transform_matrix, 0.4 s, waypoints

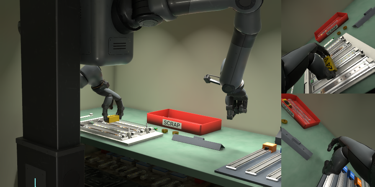R 486 -314 991, -1 0 -100, 98 18 -1, 19, tips 17 22 107, 26 71 109, 6 44 74, -13 40 67. L 343 176 942, -1 -1 -100, -100 5 1, 55, tips 17 -11 124, 27 -82 125, 6 -82 125, -14 -43 56. Base. Camera -889 -1035 1331, 75 64 -16, 65 -76 2
right matrix: -0.176 0.984 -0.010 0.486 0.984 0.176 0.000 -0.314 0.002 -0.010 -1.000 0.991; gripper: 0.019; thumb: 0.017 0.022 0.107; index: 0.026 0.071 0.109; middle: 0.006 0.044 0.074; ring: -0.013 0.040 0.067
left matrix: -0.050 -0.999 -0.014 0.343 -0.999 0.050 -0.007 0.176 0.008 0.014 -1.000 0.942; gripper: 0.055; thumb: 0.017 -0.011 0.124; index: 0.027 -0.082 0.125; middle: 0.006 -0.082 0.125; ring: -0.014 -0.043 0.056
base: 0.000 0.000 0.000

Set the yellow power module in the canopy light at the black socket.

right matrix: -0.176 0.984 -0.010 0.486 0.984 0.176 -0.001 -0.314 0.001 -0.010 -1.000 0.991; index: 0.027 0.072 0.109; middle: 0.006 0.043 0.074; ring: -0.013 0.040 0.066
left matrix: -0.022 -1.000 -0.014 0.340 -1.000 0.022 -0.010 0.289 0.010 0.014 -1.000 0.942; gripper: 0.039; thumb: 0.019 -0.043 0.117; index: 0.026 -0.067 0.123; middle: 0.006 -0.066 0.121; ring: -0.013 -0.043 0.056
